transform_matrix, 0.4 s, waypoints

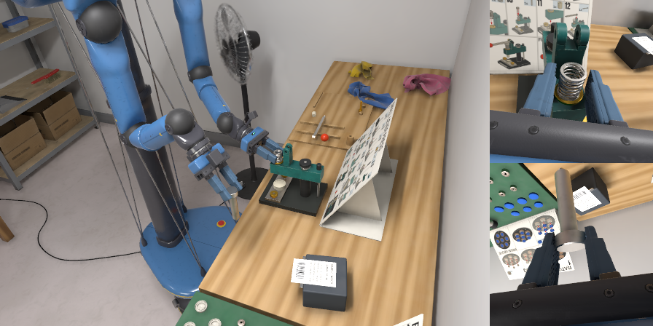R 489 -351 1053, 66 -18 -73, 26 97 0, 33. L 495 -39 948, 93 -24 -26, -25 -97 0, 37. Base. Camera 884 -978 1717, -38 69 -61, 91 41 -10
right matrix: -0.706 0.257 0.660 0.489 0.185 0.967 -0.178 -0.351 -0.684 -0.004 -0.730 1.053; gripper: 0.033
left matrix: 0.251 -0.250 0.935 0.495 -0.066 -0.968 -0.242 -0.039 0.966 -0.001 -0.260 0.948; gripper: 0.037
base: 0.000 0.000 0.000

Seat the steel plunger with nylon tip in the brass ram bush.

right matrix: -0.705 0.257 0.661 0.488 0.184 0.967 -0.179 -0.350 -0.685 -0.004 -0.729 1.054; gripper: 0.000
left matrix: 0.276 -0.217 0.937 0.457 -0.032 -0.976 -0.216 -0.019 0.961 0.030 -0.276 0.959
